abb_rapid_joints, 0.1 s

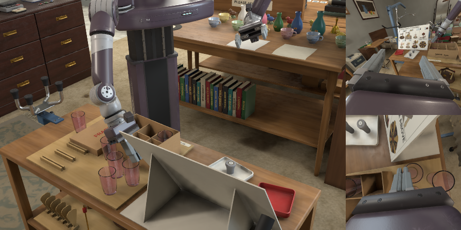R joints 22 84 17 42 56 29 80, 621 -316 95, 43 26 -86, 51 -86 0, 5. L joints 61 57 34 114 -93 -84 134, 349 252 303, 83 -56 -7, -54 -76 -37, 94. Torso joints 887. Base. Camera 1592 -537 796, -82 30 -49, 37 93 -5
T_ROB_R: MoveAbsJ [21.8,83.8,17.1,41.9,55.6,29.2,79.9], vmax, fine, tool0;
T_ROB_R: g_MoveTo 4.6;
T_ROB_L: MoveAbsJ [61.2,56.7,33.7,113.6,-93.0,-84.3,134.0], vmax, fine, tool0;
T_ROB_L: g_MoveTo 94.0;
Set_torso [886.6];
Set_base [0.0,0.0,0.0];

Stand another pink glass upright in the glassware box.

T_ROB_R: MoveAbsJ [21.7,82.9,17.5,42.5,55.6,29.1,79.9], vmax, fine, tool0;
T_ROB_R: g_MoveTo 2.2;
T_ROB_L: MoveAbsJ [61.2,56.7,33.7,113.7,-93.1,-84.3,134.0], vmax, fine, tool0;
Set_base [0.0,-0.1,0.0];
